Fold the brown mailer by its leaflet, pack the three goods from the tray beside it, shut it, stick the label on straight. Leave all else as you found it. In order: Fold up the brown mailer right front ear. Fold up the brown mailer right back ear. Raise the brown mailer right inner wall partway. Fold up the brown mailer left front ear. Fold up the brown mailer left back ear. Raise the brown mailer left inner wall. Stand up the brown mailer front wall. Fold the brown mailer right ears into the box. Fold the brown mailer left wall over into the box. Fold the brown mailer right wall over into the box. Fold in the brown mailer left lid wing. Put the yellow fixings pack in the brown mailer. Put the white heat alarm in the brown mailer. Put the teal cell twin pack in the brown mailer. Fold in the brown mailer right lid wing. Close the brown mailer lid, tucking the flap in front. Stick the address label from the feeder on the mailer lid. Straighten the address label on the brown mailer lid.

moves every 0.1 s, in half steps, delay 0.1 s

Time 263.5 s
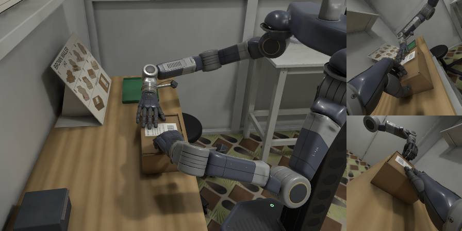C532 R480663492498591458507458409029t555604574i527644597m504654602r482645598l461623585e541626574 L498649436481589541529545415033t515477624i521429625m504428625r487429622l473427609e578649401

R505520521519502496500 Li501502500
R510514528517500496500m497483516r502499501
R512512528514498498500r502499501 Lm500504501
R511514508i501488510m500484514r502499501
R512518485i503489510r501500500 Lm499505501
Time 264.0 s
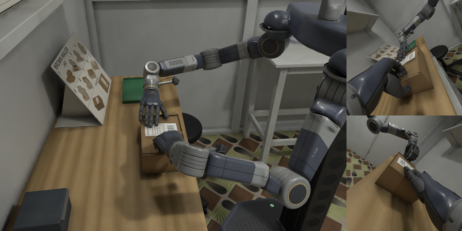C532 R482662495499592461508461408028t556604574i519641599m497652604r483644599l461623585e542626577 L498649436482589542528545416033t515477624i522429625m505428625r487429622l473427609e578649401

R514520474i504490508m503485513r499501499 Li499502500
R515522466i505491508m504488511e485490488 Li499501500
R516524458i506492507m505489510r499501499 Li500499500
R514524455i504496504m506489510 Lm500500502
R516524456i504497504m506490509
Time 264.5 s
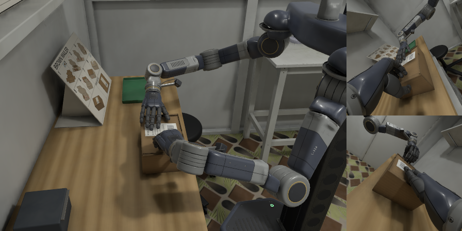C532 R484661489499591459506459409025t556604574i521638602m498649607r482645598l461623585e542626576 L498649437481589541528545415031t515477624i521431625m504432624r487429622l473427609e578649401

R515520460i505497503m506491508 Lm500500502
R512502471i506497503m507492508
R510486489i506496504m508492507 Lm499500502
R518486517m508493506e499474522
R528492544i501503497m506494505e517484539
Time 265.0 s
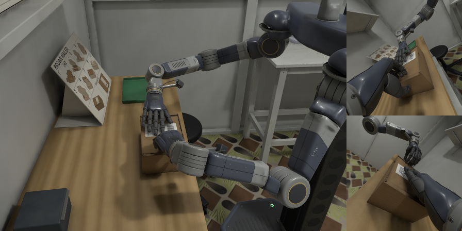C532 R486660483499592462507462408023t556604574i528637603m503647609r482645597l461623585e540625574 L498649436482589542528545415032t515477624i521430625m504429625r487429622l473427609e578649401

R534496561i498507493m504497503e534496547
R536500561m502499502e539502543 Lm499503501
R528510548i498504496m501500500
R516518530m500501499
R508528513m500502498
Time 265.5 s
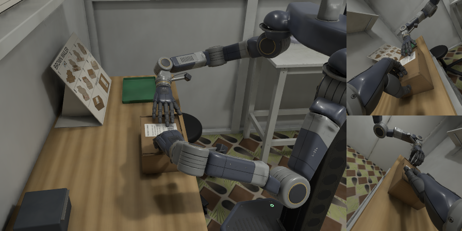C532 R494660497499594465508465407027t556604574i527643597m509647609r482645597l461623585e549625585 L498649436481589542528545415032t515477624i521430625m504429625r487429622l473427609e578649401

R504532501m499499500
R504524484m498499501
R508516471m498498502r500499501
R509512463m498496504r500499501e481492489
R509510461r500498502
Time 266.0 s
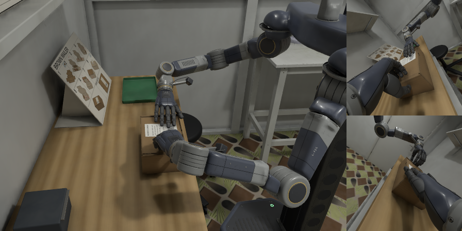C532 R496663495499593463507463408032t556604574i526645595m506656599r482647595l461623585e551629585 L498649436481589541528545415032t515477624i521430625m504430625r487429622l473427609e578649401

R509510461m499494506r500497503
R509510461m499495505l499500500
R511510461i501497503m500495506r501497504 Lm500501502
R511510465m500493508
R507510477i501497504m501493509
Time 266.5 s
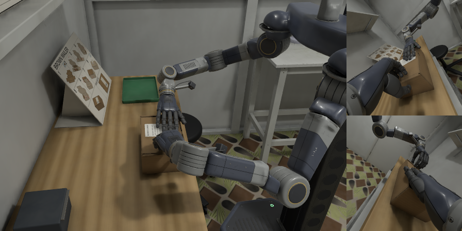C532 R498663486499593462508463408031t556604574i527645595m504655599r482646596l460623585e549629582 L498649436481589541528545415032t515477624i521430625m504430625r487429622l473427609e578649401

Ri500497504m501495507r501497504
Rm501494507
Ri500498502m501495506r501497503
R501506494i500498502m501494507 L498512500m500501501
R501484494i500497503m502494506e482470502 L498492500e495490491
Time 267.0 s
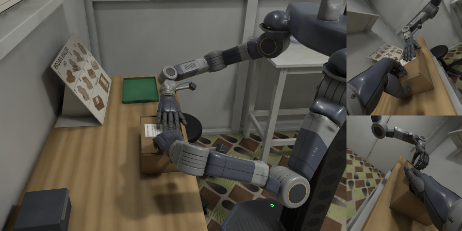C532 R499663485499592462507462408031t556604574i527644596m503654601r482645597l460623585e548630581 L498649436481589541528545415032t515477624i521430625m504430626r487429622l473427609e578649401

R502462500i500497503m502494506 L500472498
R503450521i500499500m501495505r500499500 L508452489500498498500
R508448549i500502498m500502497r499502498 L517444476500494500500m500499499
R512454576m499505495e527478540 L530444458500490500500
R512462594e536478545 L536446440500488498500
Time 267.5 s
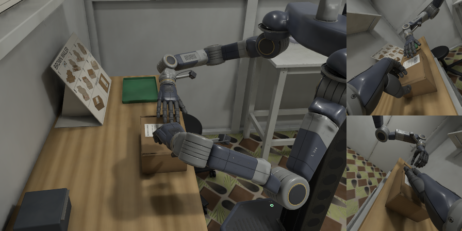C532 R499652492499594465508466406027t556604574i527643597m505649606r482644598l460623585e548623585 L499639432482590540532544416032t515477624i521430625m504430626r487429622l473427609e577646397

R509466600m499503497e541484542 L537450432501488496500
R507466600e540486536 L534456438503488496500
R509466600e538486531 L521474464
R508468590e531482526 L507492491500498498500
R505482553e514488514
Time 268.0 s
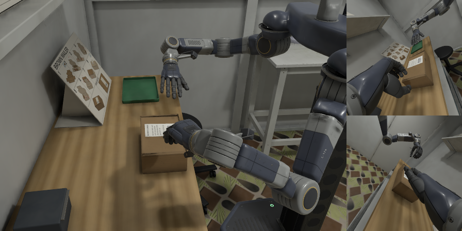C532 R501643520499594466508466406030t556604574i527643597m504654602r482645597l460623585e560619597 L507628418480590539540544420032t515477624i521430625m504430625r487429622l473427609e580644391

R502494516e500496502
hold
hold
hold
hold
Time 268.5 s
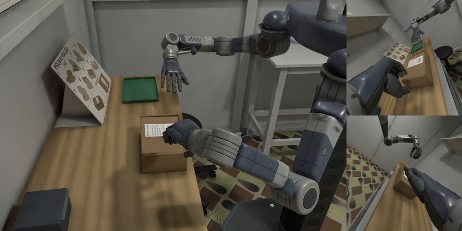C532 R501641524500594466508466406030t556604574i527643597m504654602r482645597l460623585e563617600 L507628418480590539541544420032t515477624i521430625m504430625r487429622l473427609e580644391

L504498501
L508498501
L510498499
L506498499
hold
hold
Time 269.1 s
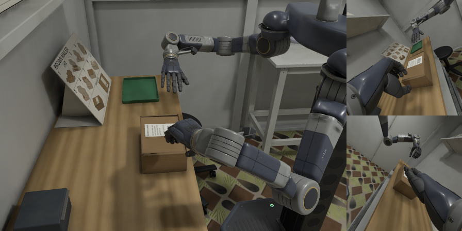C532 R501641524500594466508466406030t556604574i527643597m504654602r482645597l460623585e563617599 L508628418480590539541544420032t515477624i521430625m504430625r487429622l473427609e581644391

hold
hold
hold
hold
hold
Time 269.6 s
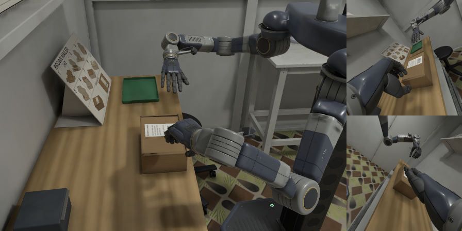C532 R501641524500594466508466406030t556604574i527643597m504654602r482645597l460623585e563618599 L508628418480590539541544420032t515477624i521430625m504430625r487429622l473427609e580644391

hold
hold
hold
hold
hold
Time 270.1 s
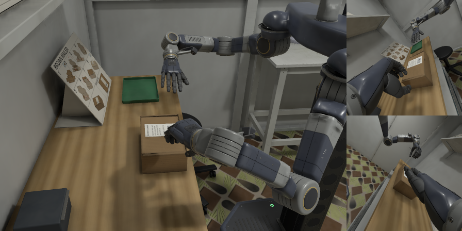C532 R501641524500594466508466406030t556604574i527643597m504654602r482645597l460623585e563618599 L508628418480590539541544420032t515477624i521430625m504430625r487429622l473427609e580644391

done
